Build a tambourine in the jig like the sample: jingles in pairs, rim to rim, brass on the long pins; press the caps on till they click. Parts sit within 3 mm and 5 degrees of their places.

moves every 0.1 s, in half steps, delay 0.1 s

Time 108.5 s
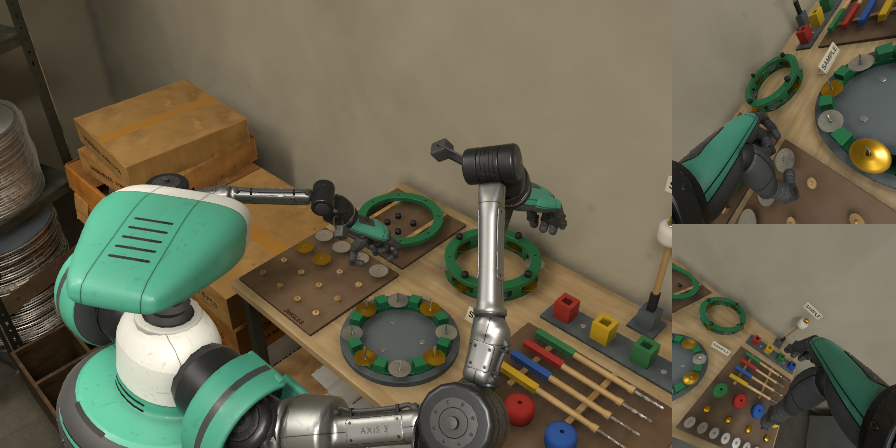C537 R555675461499600500573500569096t515488623i521606624m504606625r487607622l472604602e524680380 L501763553501600497402500478032t516486608i515420609m506456574r490460566l479461559e392709549

L507534523506478500500
L502524509503488500500
hold
hold
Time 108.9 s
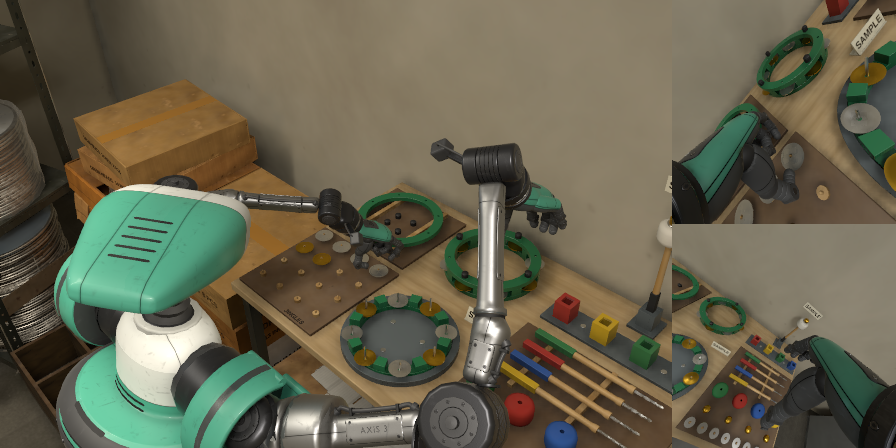C537 R555675461499600500572500569096t515488623i521606624m504606625r487607622l472604602e524680379 L503770560500600500407500462032t516486608i515420609m506456574r490460566l479461559e396710548

hold
L499510498
L497520500
L497528500
L499524498
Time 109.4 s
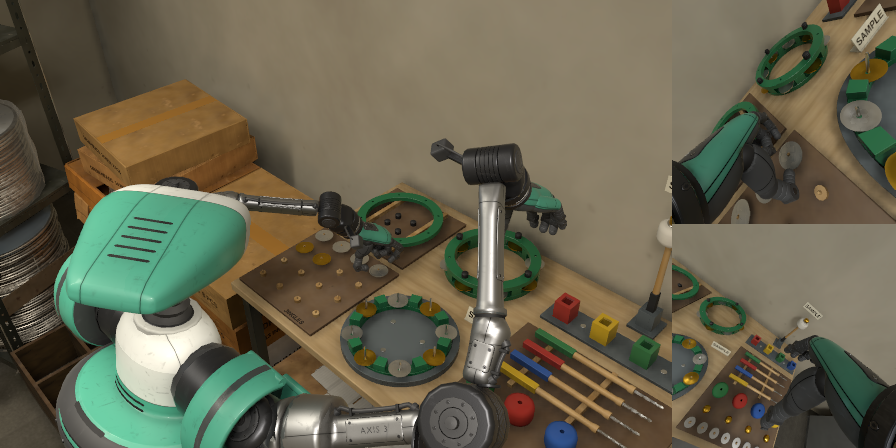C537 R555675461499600500573500569096t515488623i521606624m504606625r487607622l472604602e524680379 L502772560500600501407500462032t516486608i515420609m506456574r490460566l479461559e395711548

L499516498
hold
hold
hold
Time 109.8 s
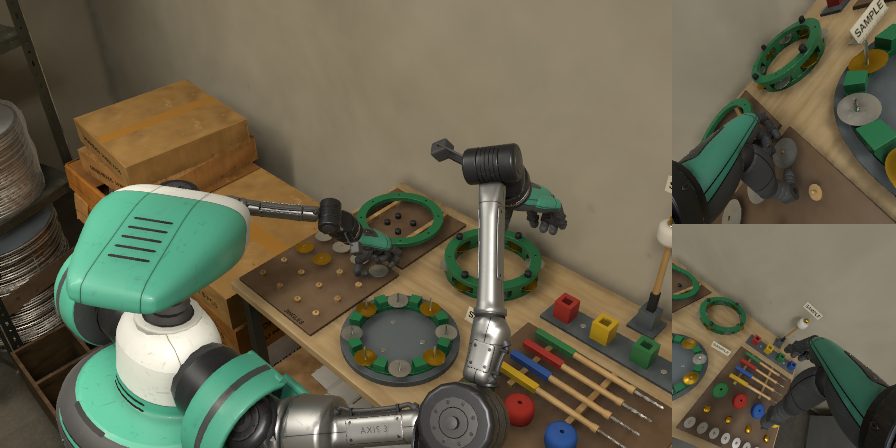C537 R555675461499600500573500569096t515488623i521606624m504606625r487607622l472604602e524680379 L502776560500600501407500462032t516486608i515420609m506456574r490460566l479461559e396712548

Lt501494498i501506498
Lt501491499i501507499
Lt500498500i500502500m500500499r500500499l500499499
Lt500499499i500502499m499500500r500499500l500499500
Lt500501499i501503499
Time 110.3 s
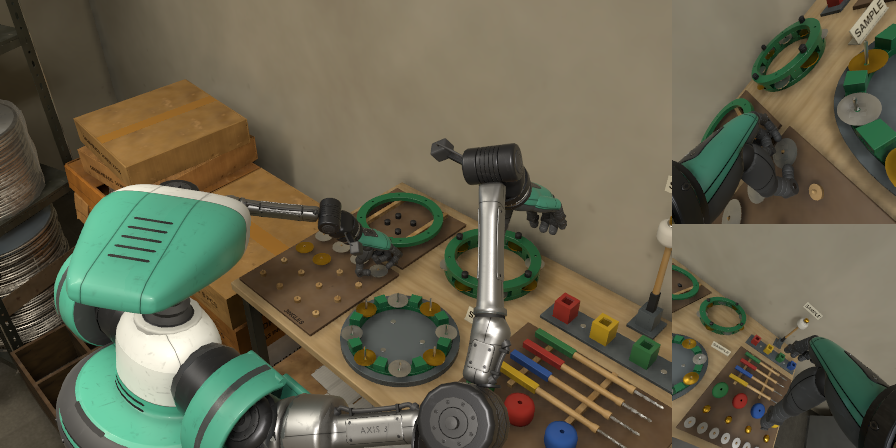C537 R555675461499600500572500569096t515488623i521606624m504606625r487607622l472604602e524680379 L502776560500600500407500462024t516480607i516426608m506456574r490460566l479461559e396712548

Lt500499499m500500498r500500498l500500499
Lt500499499i500503499m501500497r500500497l500500497
Lm501500497
Lm500500497r500500497l500500498
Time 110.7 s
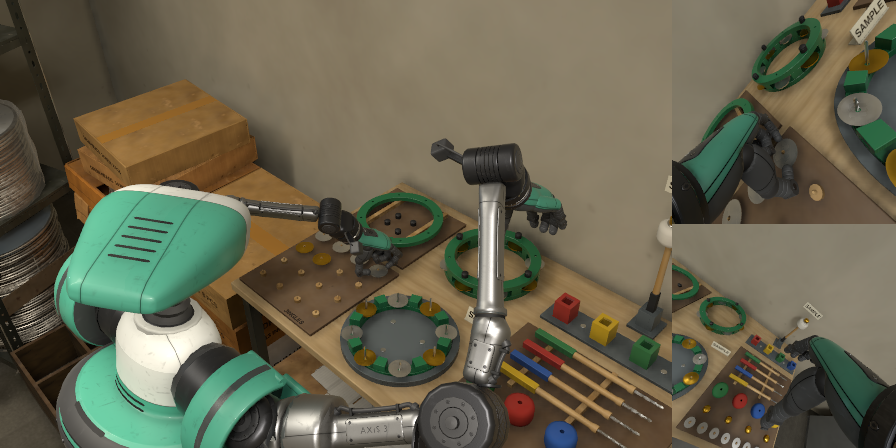C537 R555675461499600500572501569096t515488623i521606624m504606625r487607622l472604602e524680379 L502776560500600500407500462024t516480606i517427608m506456572r490460564l479460558e396712548

Lm500500497r500499498l500500498
hold
hold
L500498500r500500499
L500496500
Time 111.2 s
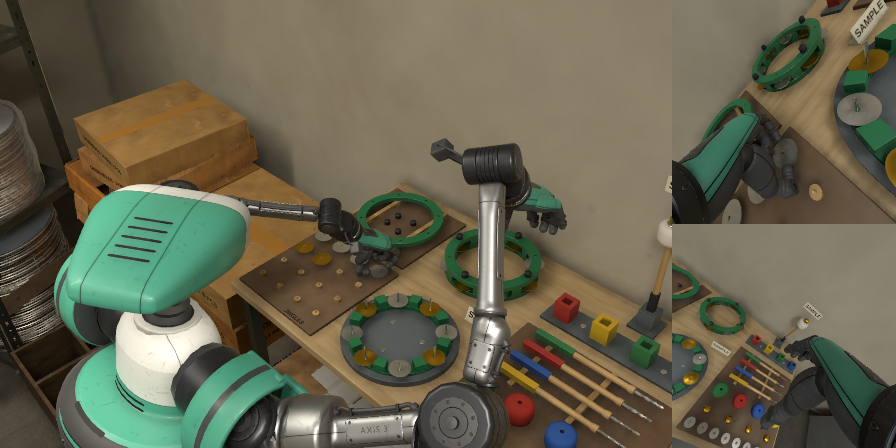C537 R555675461499600500572500569096t515488623i521606624m504606625r487607622l472604602e524680379 L502776560500600500407500462024t516480606i516427607m506456568r490459561l478460555e396712548

L500494500
L500492500
L500482500
L502468496
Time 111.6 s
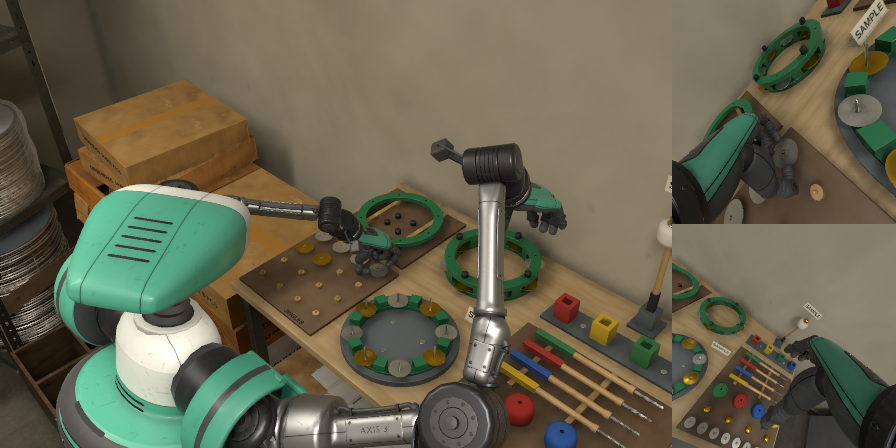C537 R555675461499600500572500569096t515488623i521606624m504606625r487607622l472604602e524680379 L502775560500600500407500462024t516480606i516427607m506456568r490459560l478460555e396712548

L511450482
L521440463e517472499
L538450439e536474493
L551470418e552484487
